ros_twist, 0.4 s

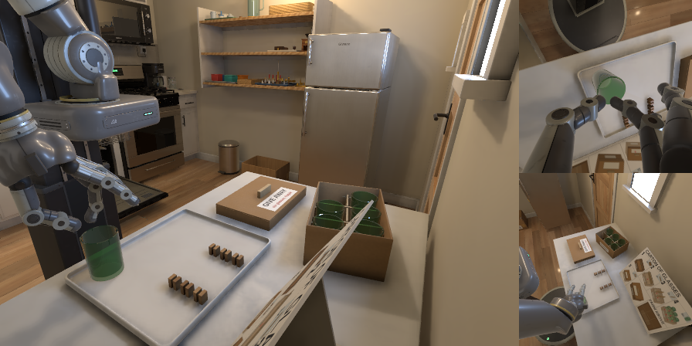R 260 -244 146, 14 24 -96, 48 83 28, 6, tips 0 -12 175, 30 95 176, 0 18 178, -30 96 176. Base. Camera 729 -565 421, -30 88 -36, 94 33 1

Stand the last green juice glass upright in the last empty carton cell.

twist: {linear: {x: -0.009, y: -0.009, z: -0.016}, angular: {x: 0.00, y: 0.00, z: 0.00}}
gripper: {position: 0.006}
thumb: {thumb_x: 0.000, thumb_y: 0.000, thumb_z: 0.000}
index: {index_x: 0.000, index_y: 0.000, index_z: 0.000}
middle: {middle_x: 0.000, middle_y: 0.000, middle_z: 0.000}
ring: {ring_x: 0.000, ring_y: 0.000, ring_z: 0.000}
cmd_vel: {linear: {x: 0.000, y: 0.000}, angular: {z: 0.000}}
